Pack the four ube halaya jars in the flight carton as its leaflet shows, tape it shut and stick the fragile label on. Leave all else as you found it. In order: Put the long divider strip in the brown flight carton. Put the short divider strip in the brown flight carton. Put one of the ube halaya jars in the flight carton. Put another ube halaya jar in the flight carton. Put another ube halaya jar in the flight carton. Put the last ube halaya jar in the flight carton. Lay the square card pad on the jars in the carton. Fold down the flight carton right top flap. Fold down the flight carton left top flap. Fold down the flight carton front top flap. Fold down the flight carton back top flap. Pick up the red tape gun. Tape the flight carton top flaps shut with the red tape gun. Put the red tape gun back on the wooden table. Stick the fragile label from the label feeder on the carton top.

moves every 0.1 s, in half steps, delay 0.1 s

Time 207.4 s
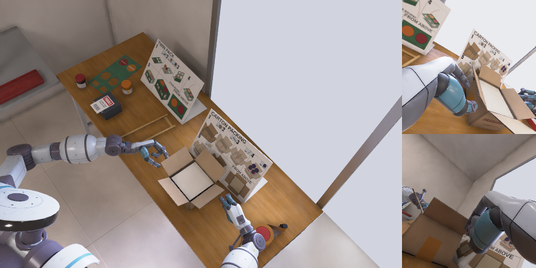C558 R543930429455538581482407533000t530555600i526559653m509555593e515889299 L468930480572537441437500423023t521472653i523412655m509445593e298920473

R473470538492502494500 L504500499
R469464540484500490500e512456492 L504502499
R466460543477500487500 L506500498
R462464546472500484500 L507498496
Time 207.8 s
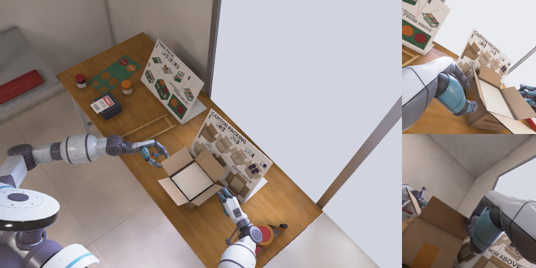C558 R537925437457546578478411540000t530555600i526558653m509555593e517882298 L469930480572537441437500423023t521472653i523412655m509445593e299920472

R459474549469500483500i500501500 L517494480
R458486552469500483500 L529486465e527516493
R460502551469500483500i500501500 L538474454504496505500
R461516548471500482500 L538462454508490510500
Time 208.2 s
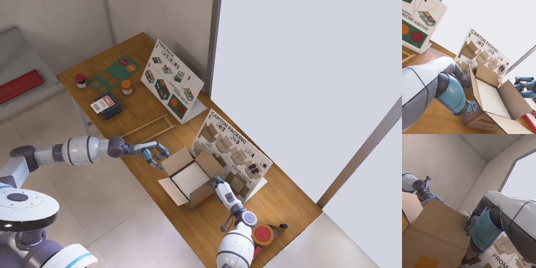C558 R529921447464566566469425558000t530555600i527556652m509555593e519872301 L473928475572538441437500423023t521473653i523412655m509445593e304923471

R467528542474500483500i499502501 L538458450509484514500
R475534533477502487500i499503502 L542462448511482513500
R483538525479502488500 L547476445511482513500
R487536517482500489500 L549492444509482516500t501498499i500501500e580536468
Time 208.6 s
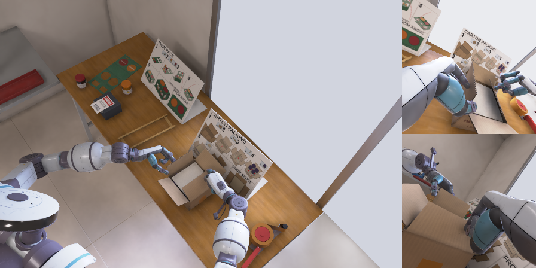C558 R523927454472580552462441571000t530555600i526558653m509555593e521867308 L480921465574548452445500416025t521474654i522411655m509445593e317933463

R494524508i500503501 L547508445509482516500t501497499e579532466
R497510503495500497500 L545520445509482516500t502496499e574530461
R500504500 L539532452509484514500t502496500
Ri499502500 L533538460506488513500t503492499i501506499m500500498
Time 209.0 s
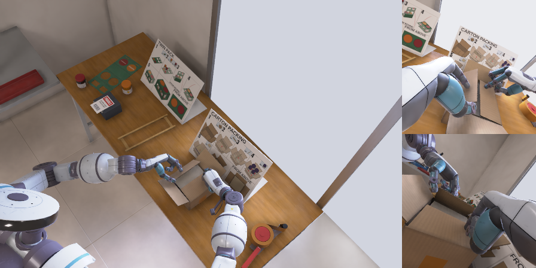C558 R522931456475585546459447575000t530554600i526561654m509555593e521865310 L488924455574558466457500410028t518476653i522409655m509445593e331939456

L531538473504486511500t503491499i501508499m500501496
Ri499500500 L531532479502482512500
Ri500501500 L534524487501474510500m500500496
Ri500501500 L535516491502470508500m500500496e567514459
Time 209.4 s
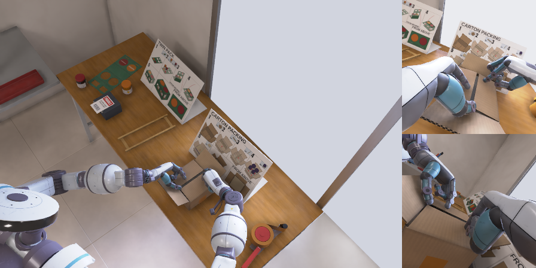C558 R522931456475585546459447575000t530554600i526561654m509555593e521865310 L494929450572564475468500405021t519473653i523416654m509446589e341943448

Ri500499500 L530516494502478506500t503494500m500500496
L518512498t501497500i500499500m500500496
Lt500501501i500497501m500499498
Lm500499501
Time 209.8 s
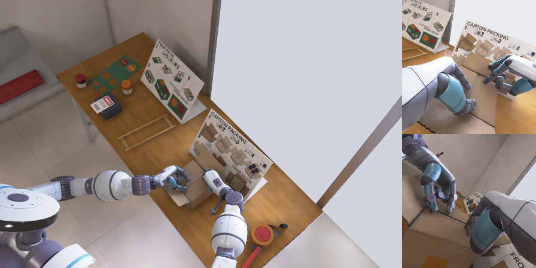C558 R523932456475585546460447575000t530554600i526560654m509555593e521866310 L498931449573567485480500402016t522468653i523418654m509446584e348944445

Ri500499500 Lt499503501i499496501m500500503
L502506499t498503500m500500504
hold
R500500500 Li499497500m500500503
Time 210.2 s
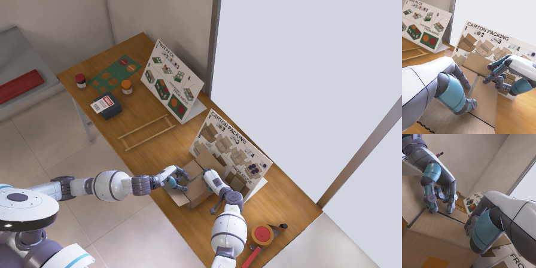C558 R522931456475585546459447575000t530554600i526560654m509555593e521866310 L498931449573566485480500402018t523469653i523415654m509446587e348944445

hold
Lm500500502
hold
R500502500 Lm500500501
R510488491503500501500
R528462476508502506500 Lt499503500m500500501
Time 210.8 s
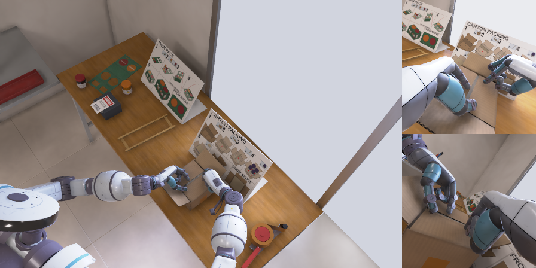C558 R522931456475585546459447575000t530554600i526560654m509555593e521865309 L498931449573566485480500402018t523469653i523414654m509446590e348944445

R549450457515502508500
R567460442521504512500
R581478444523504513500e491524461
R586490461526504515500e494528489
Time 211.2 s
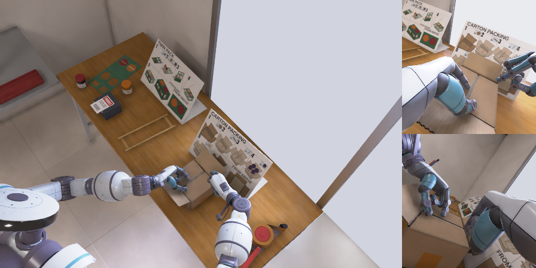C558 R533922446471577556465437569000t530554600i526560654m509555593e520868300 L498931449573566485480500402020t523470653i522414654m509446591e348944445

R587498490528504514500e495540523
R587512520528506514500
R576520545528506514500
R558526561525506513500
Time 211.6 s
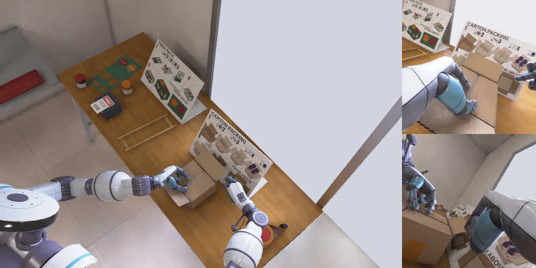C558 R551921446467562571473422556000t530554600i526560654m509555593e519878310 L498931449573567485480500402020t523470653i522414654m509446591e348944445

R527528575520506510500
R493526587515504506500
R465520581509502503500
R451514562507502502500
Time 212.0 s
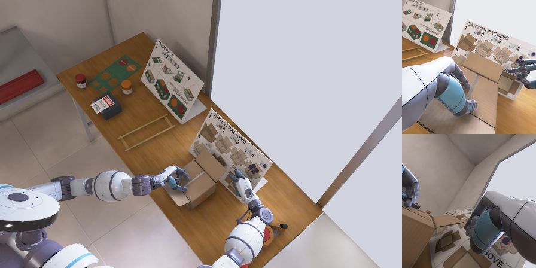C558 R554926461465550579480413546000t530554600i526560654m509555593e515888329 L498931449573567485480500402021t523471653i522414654m509446591e348944445

R448502528
R447484492497502499500i500501500
R448468471490502495500e520456413
R448460464480502490500e523434410
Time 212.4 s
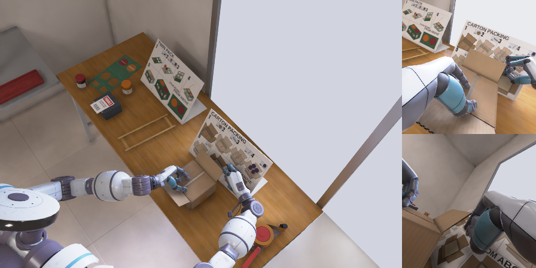C558 R544925465466550580481413546000t530554600i526559653m509555593e517886319 L498931449573567485480500402021t523471653i522414654m509446591e348944445

R448462464473502488500i500502501
R447474460471504488500
R446492457471504488500
R446508459471502488500
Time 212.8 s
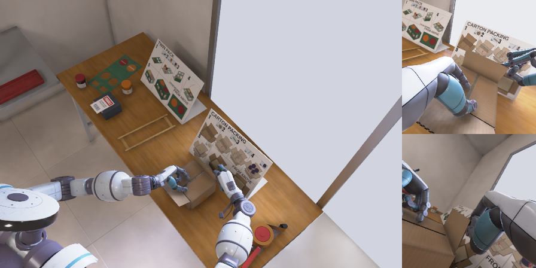C558 R532920456473568568475427564000t530554600i526561654m509555593e520872303 L498931449573566485480500402021t523471653i522413654m509446591e348944445

R453522465473500488500i499500500
R460534473473500490500i500499500
R470540478477502493500i500498499
R476542485481502494500
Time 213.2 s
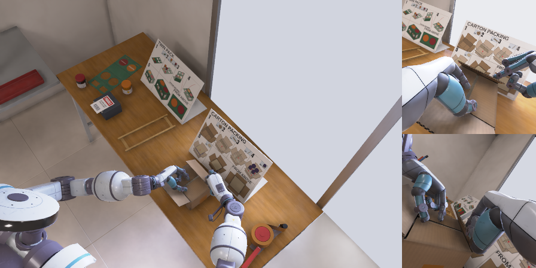C558 R524925450479580556471440575000t530555600i525563655m509555593e520864297 L498931449573566485480500402021t523471653i522413654m509446591e348944445

R486534490485500494500
R494518496i501493498
hold
Ri501492497
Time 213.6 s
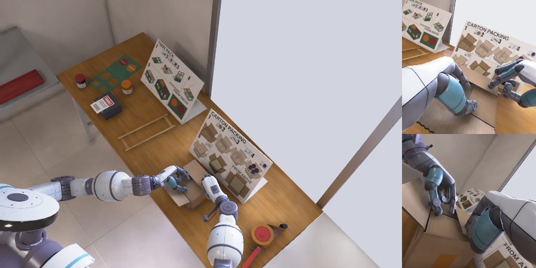C558 R522930448482585550470447579000t530555600i525562654m509555593e521862298 L498931449573566485480500402021t523471653i522413654m509446591e348944445

Ri501496499
Ri500497499 L493488504
Ri501496499 L481456513500500500500
Ri500497499 L460438526499500498500e478484528
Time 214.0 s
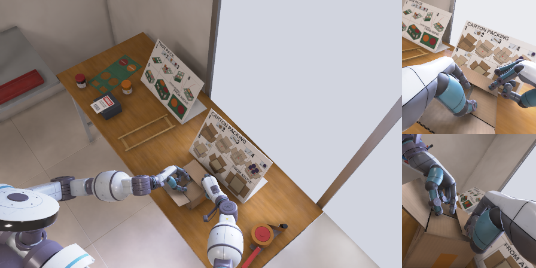C558 R522930448481585550470447579000t530555600i526559654m509555593e521862298 L497929450573567485480500402022t522471653i522413654m509446591e347943446

L434448543499500496500i500499500m499500502e447488536
L416466553498500494500e419494535
L409476551498500494500e408496528
L413478537499500492500m500500501e407498518
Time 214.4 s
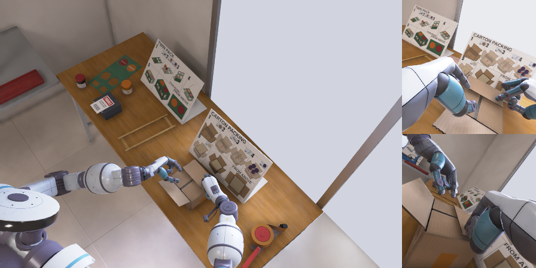C558 R522930448481585550470447579000t530554600i526559654m509555593e521861298 L483919459575564485480500402022t522472653i522412654m508446592e333942452

Ri500498499 L415488515499498490500e406508503
L415502490498496488500
L415512467497496484500
Ri500499500 L424520447496494482500e408540437
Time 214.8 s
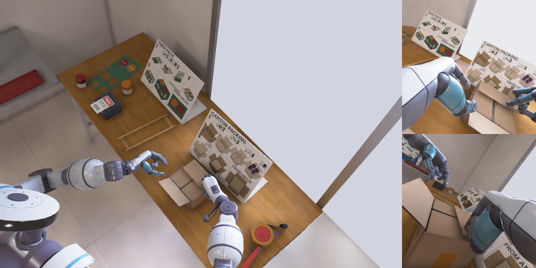C558 R522930448481585550470447579000t530554600i526559653m509555593e521862298 L465917460580558486482500402023t522472653i522412654m508446593e313945449

L438528434496492480500e420544423
L466532427496492482500e449546416
L499536425498496486500
L530536423499498490500
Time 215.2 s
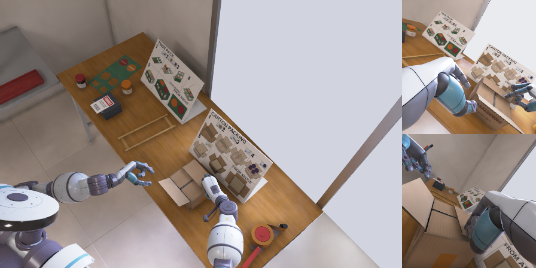C558 R522930448482585550470447579000t530554600i526559654m509555593e521862298 L455922445588546489487500401023t522472653i522412654m508446593e302954433

L552540426499498490500e539542420
L560528447499498492500e550530441
L560508485e556514478
L554486516501500502500e562496516
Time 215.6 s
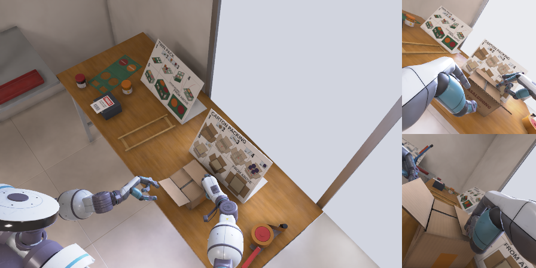C558 R522930448481585550470447579000t530555600i526560654m509555593e521861298 L465927435591541489488500401023t522472653i522412654m508446593e312961421

L549470533501502508500e567482545
L547460539501504515500e574472560
L549460541501504516500e576466564
L552472542502506518500e572462561
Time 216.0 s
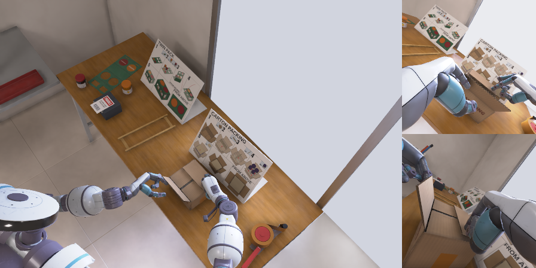C558 R522930448482585550470447579000t530555600i526559654m509555593e521861298 L475922441588547488487500401022t522472653i522413654m508446593e326956432

L553488546504506518500i500499501e566462554
L553506546504506518500e557464547
L552522542504504518500i499497501e548468537
L543532536504504518500
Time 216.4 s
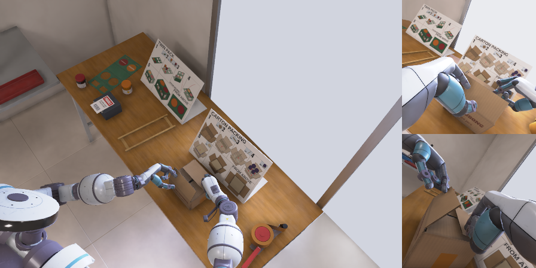C558 R522930448482585550470447579000t530555600i526559654m509555593e521862298 L485920450580558486483500401021t522472653i523415655m508446593e338949441

L532540527502504514500i499495501
L526540521502504512500i499494501
L523534520501502508500i499493500
L526522523i499494500
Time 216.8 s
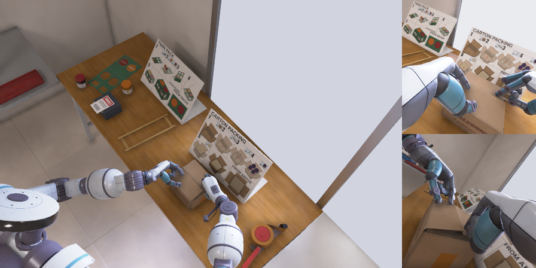C558 R522930448482585550470447579000t530555600i526559654m509555593e521862298 L492928455574566485480500402022t522472653i522413655m508446593e343946444

L530514526501500502500i499495500e518488511
L533508529e523484513
L536508534t498500501e525484513
Ri500501500 L530510528
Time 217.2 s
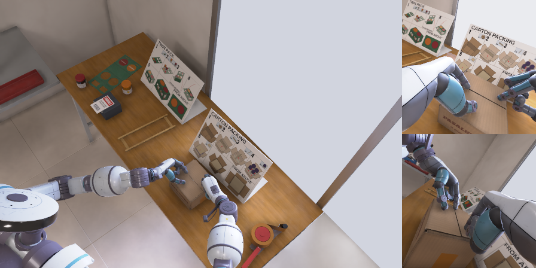C558 R521930448482585550470447579000t530555600i526559653m509555593e521862298 L498929460573567485480500402024t523473653i522411655m508446593e347943446

Lt497499500
Ri500499500
Ri500499500 L503510501t496498499
Lt496498500
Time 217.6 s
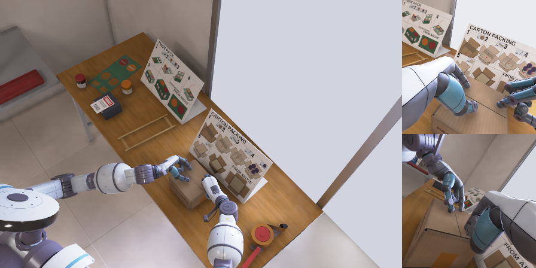C558 R522930448482585550470447579000t530555600i526559653m509555593e521862298 L500929463573566485480500402025t523474654i522411655m508446593e349942447

R508484493500502500500 L501494504t496502499i498493500
R518452477502504499500i500501500 L499468504t496506500i498488500
R519432468504514499500i500499500 L494438513t496510499i498486499e512478523
R508434468508524498500i500499500 L478420524t497509499i499488499e505468536
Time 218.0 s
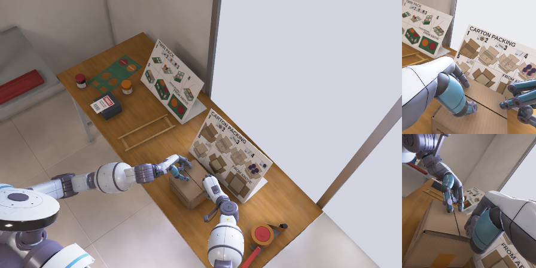C558 R524924445483584551472446580000t530554600i526560654m509555593e520858291 L500925464573567485480500402033t520478653i521403655m508446593e350940449

R496442474512532498500 L464416537503500501500t499507500i500497500e493466542
R493448479514534498500 L451424543505500503500t501502500i501504500e482468542
R494450481514536498500 L437438546510498505500t502498501i501507501e466472545
R494448481513536496500 L426452543518496509500t502497500e451474543
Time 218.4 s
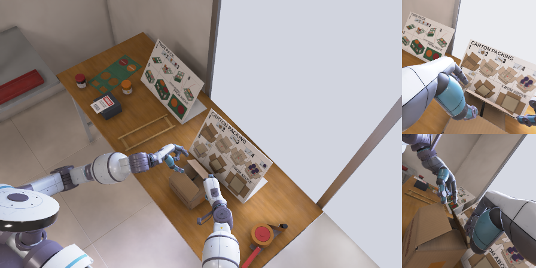C558 R525912440497580559489441580000t530554600i526560654m509555593e517855278 L492909471572568487481503402043t519486653i521398654m508446593e347934457

R491446480513536496500 L416462544525496511500e440474543
R491444480513534496500 L411464542527496512500t501499500i500501500e433474541
R491450480514534498500 L409470542527496512500e431474539
R494448481514536498500 L411468544527496512500e428472536
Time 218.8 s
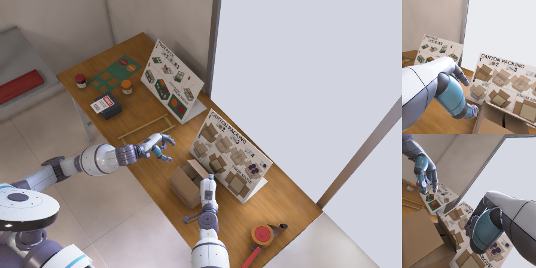C558 R524900436515575565508434574000t530554600i526560654m509555593e513852269 L474901481567574502483518403039t521483653i521402655m508446593e333929466

R494450481511536496500 L411468544525496513500e427470534
R494446483513536496500 L411466542525494513500e424466531
R493448484513536496500 L411470542525494513500e421466528
R493448484513536496500 L411470542527496510500e416464525
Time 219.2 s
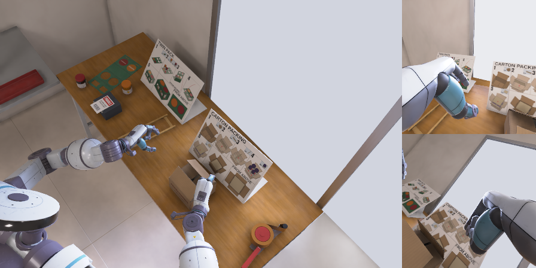C558 R523888431536567565526426562000t530554600i526560654m509555593e512852266 L453894492560577521485537408038t521483653i521402655m508446593e317922473

R493450485511536496500 L411470544527496512500e413464522
R495448485511536496500 L411470544525496513500e413462516
R496446487513536496500 L411470544525494511500e411460512
R496450487513536496500 L411472542525494511500e406458508
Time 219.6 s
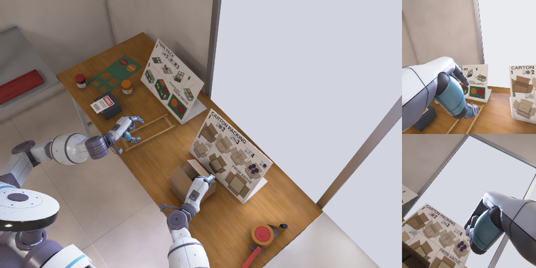C558 R523878427551562560537421549000t530554600i526560654m509555593e514851271 L436888501554577536484551415038t521483653i521402655m508446593e298914476

R494460489510528497500 L411470542527496512500e404454504
R497478497503516497500 L411470544527496512500e401450499
L411472542525496511500e398450491
L413470543525496511500e399444487
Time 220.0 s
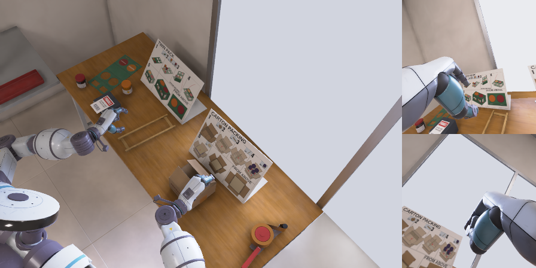C558 R523871425561558554543418538000t530554600i526560654m509555593e516851276 L417882510546572552482565426038t521483653i521402655m508446593e277904476

L411470544527494510500e400440482
R500500500 L411474544527494512500e398436477
L411472542527496512500e398432470
L409470542527496510500e403420467
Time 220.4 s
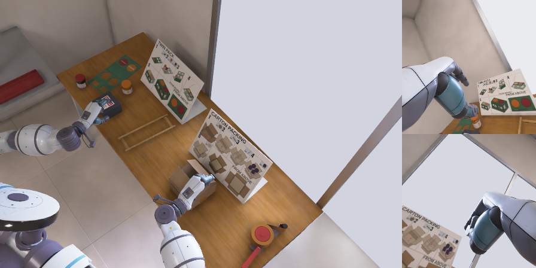C558 R523871425561557554543418538000t530554600i526560654m509555593e516851276 L396875521537563568478578441038t521483653i521402655m508446593e256891472

L429478534520496508500
L466488518
hold
hold
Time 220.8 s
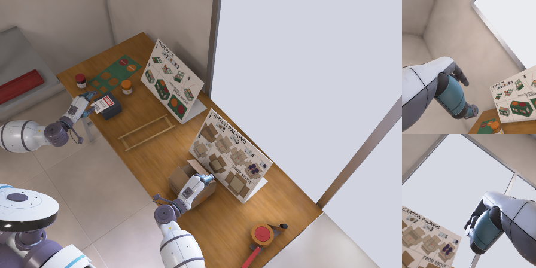C558 R522871425561557554543418538000t530554600i526560654m509555593e516851276 L386871526534558574476582448038t521483653i521402655m508446593e246882468

hold
R537520496504510511500
R574538495506520523500
R597550494505524528500
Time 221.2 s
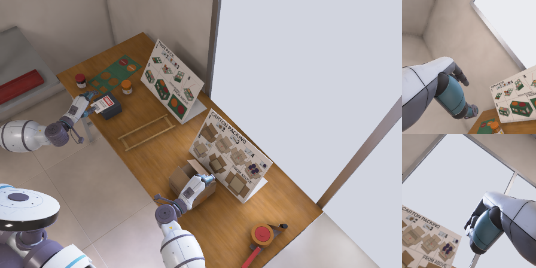C558 R527874425561560552549420535000t530554600i526560654m509555593e516852277 L386871526534558574476582447038t521483653i521402655m508446593e246882468

R597550494505524528500
R594548492507524527500e504500511
R592548493507526527500e506498519
R592548493505526528500
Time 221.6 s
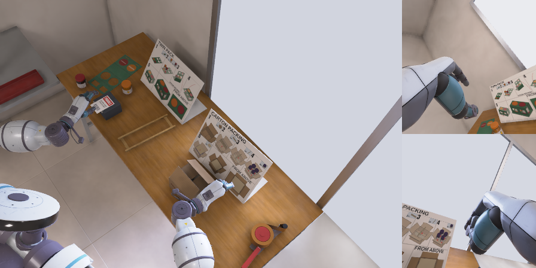C558 R547885423556570545569431521000t530554600i526560654m509555593e517852279 L387871526534558574476582447038t521483653i521402655m508446593e246882468

R594548492505526528500
R596546492505524528500
R594550492505524528500
R594548492505526528500e508500531
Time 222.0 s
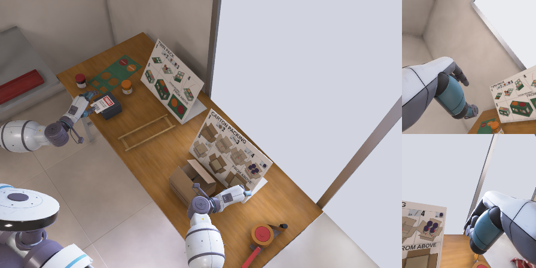C558 R569897420547580539586448503000t530554600i526560654m509555593e518854284 L386871526534558574476582447038t521483653i521402655m508446593e246882468

R594548492505526528500e509496533
R594546492505526528500
R596548490505526528500
R596548492507524527500
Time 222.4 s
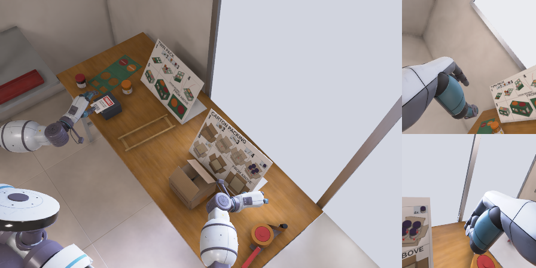C558 R586906419538586535593465487000t530554600i526560654m509555593e520855291 L386872526534558574476582447038t521483653i521402655m508446593e246883468

R598550491507524527500
R596550492505524528500e508508556
R596548490505526528500e506506563
R596546492506526525500e504510570
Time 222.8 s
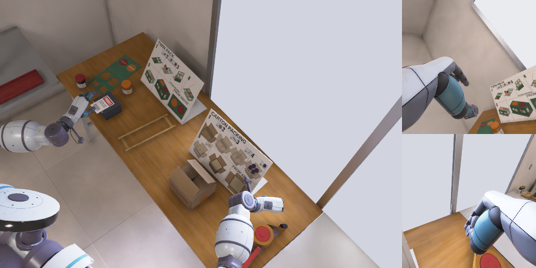C558 R607918416523591533594488467000t530554600i526560654m509555593e522857302 L386871526534558574476582447038t521483653i521402655m508446593e246882468

R590546492506524523500e503514575
R557532494503514516500
hold
R502496499
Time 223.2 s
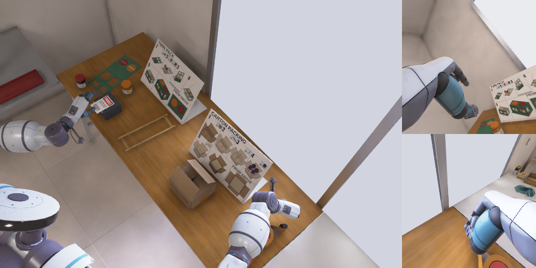C558 R619925415515593534590501457000t530554600i526560654m509555593e522859312 L387872526534558574476582447038t521483653i521402655m508446593e247882468

hold
hold
B499503498
B498507495
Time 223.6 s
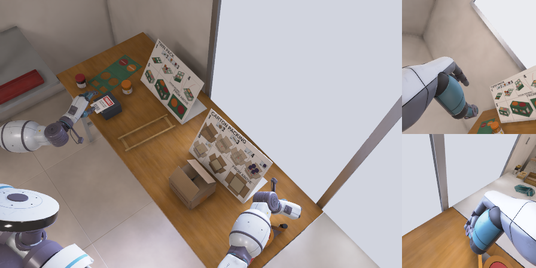C558 R619925415516593534590500457000t530554600i526560654m509555593e522859312 L386871526534558574476582447038t521483653i521402655m508446593e246882469

B495513492
B493518489
B491523486
B490527483
